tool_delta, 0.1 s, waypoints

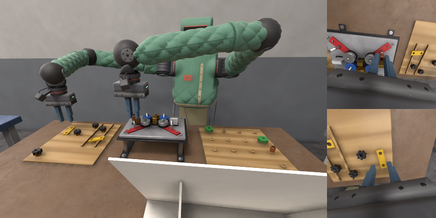R -452 311 643, 0 100 0, -100 0 -1, 32. L -111 235 517, 0 100 0, -98 0 22, 15. Camera 376, 0 38 92, 100 1 0

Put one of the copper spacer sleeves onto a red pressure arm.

R500501500500500498500 L500500511500500500485
